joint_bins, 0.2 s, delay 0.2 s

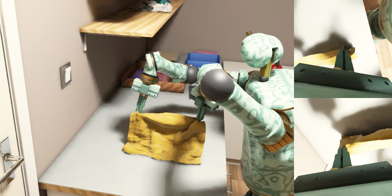R joints 105 4 -64 72 115 -120 14, 613 34 170, 23 23 -95, -97 3 -23, 2. L joints 150 30 -103 133 138 -71 171, 357 40 171, 11 -25 -96, -81 54 -23, 2. Torso joints 193. Base. Camera 359 1218 740, 17 -90 -39, -98 -20 3

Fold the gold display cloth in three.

121 139 125 133 132 124 125 7 124 109 116 120 118 152 129 7 128 128 128 128
